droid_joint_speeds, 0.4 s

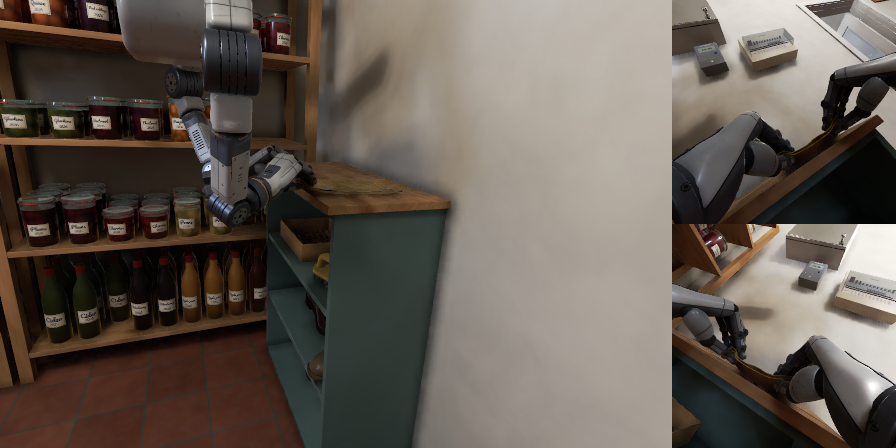R joints -2 30 -87 60 54 88 -24, 238 -64 831, 79 48 -38, 33 18 93, 0, tips 15 37 125, 22 50 126, 4 48 126, -13 47 122, -28 49 109. L joints -15 24 -57 63 27 72 -16, 245 34 828, 76 -50 -41, -34 23 -91, 0, tips 15 -39 125, 22 -52 126, 4 -51 125, -13 -47 122, -27 -49 109. Torso joints 685. Camera -22 -865 982, 39 88 -29, 92 -39 6

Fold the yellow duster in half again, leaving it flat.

[-0.01, 0.08, 0.01, 0.16, 0.00, -0.05, -0.06, 1.00, 0.000, 0.000, 0.000, 0.000, 0.000, 0.000, 0.000, 0.000, 0.000, 0.000, 0.000, 0.000, 0.000, 0.000, 0.000, -0.04, 0.06, 0.02, 0.16, 0.01, -0.07, -0.04, 1.00, 0.000, 0.000, 0.000, 0.000, 0.000, 0.000, 0.000, 0.000, 0.000, 0.000, 0.000, 0.000, 0.000, 0.000, 0.000, 0.000]
